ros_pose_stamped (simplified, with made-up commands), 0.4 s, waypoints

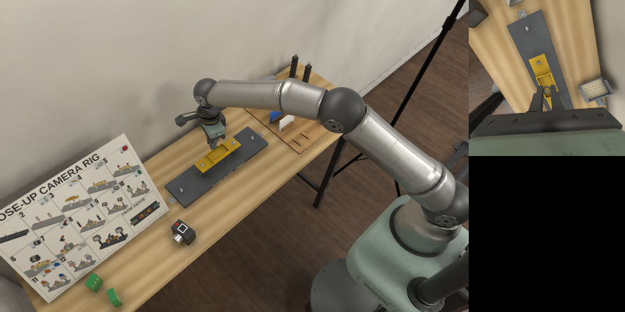R 647 257 145, 0 0 -100, 96 -27 0, 14. Base. Camera 85 679 1060, 42 -39 -82, -67 -74 1
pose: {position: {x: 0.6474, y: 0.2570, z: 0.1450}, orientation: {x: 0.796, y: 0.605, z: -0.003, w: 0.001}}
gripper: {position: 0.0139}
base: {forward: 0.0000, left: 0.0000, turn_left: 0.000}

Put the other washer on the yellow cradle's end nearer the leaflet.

pose: {position: {x: 0.6421, y: 0.3055, z: 0.1027}, orientation: {x: 0.864, y: 0.504, z: 0.000, w: 0.000}}
gripper: {position: 0.0068}
base: {forward: 0.0000, left: -0.0001, turn_left: 0.000}
